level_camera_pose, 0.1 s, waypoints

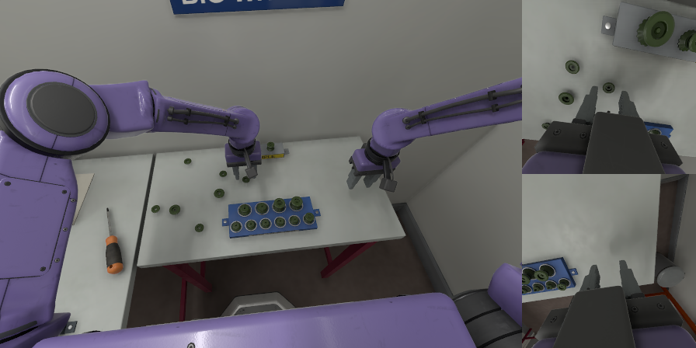R 272 545 332, 0 100 0, 99 0 11, 38. L -48 594 393, 0 100 0, 99 0 11, 41. Base. Head -6 57. Camera 636, 0 84 55, 100 0 0
R568636333500600500599500511038 L488648348500600500599500511041 B500500500 E500500

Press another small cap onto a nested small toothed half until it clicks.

R568636333500600500599500510038 L488655349500600502599499511041
